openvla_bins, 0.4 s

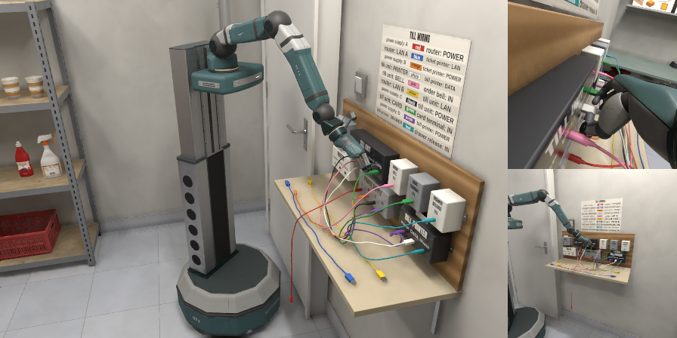R 380 0 1408, 54 75 37, 14 35 -92, 10, tips 17 29 105, 18 65 107, 6 44 71. Base. Camera 1664, -3 -91 -41

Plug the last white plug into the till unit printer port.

118 109 121 126 126 130 58 128 126 128 128 128 128 128 128 129 128 128 128
